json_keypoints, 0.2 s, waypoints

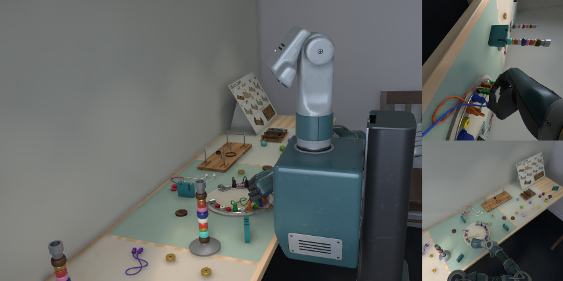R 306 -420 45, 70 -27 -66, 36 93 -1, 0, tips 17 38 107, 20 50 108, 7 45 63, -10 43 56, -22 42 51. Base. Camera -61 842 699, 35 -88 -32, -93 -35 -6
{"arm": {"points": [222.2, -387.4, 124.3, 302.7, -429.6, 45.4, 309.9, -410.9, 45.2], "thumb": [17.4, 38.4, 106.9], "index": [19.5, 50.3, 108.0], "middle": [6.6, 45.0, 63.1], "ring": [-10.4, 43.3, 56.1], "little": [-22.1, 41.9, 51.0]}, "base": [0.0, 0.0, 0.000]}

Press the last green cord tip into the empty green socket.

{"arm": {"points": [221.8, -389.2, 120.6, 302.1, -430.9, 41.1, 309.4, -411.7, 41.0], "thumb": [19.5, 52.0, 98.4], "index": [21.9, 37.6, 98.4], "middle": [6.6, 45.0, 63.0], "ring": [-9.7, 42.7, 57.3], "little": [-21.5, 41.3, 51.1]}}
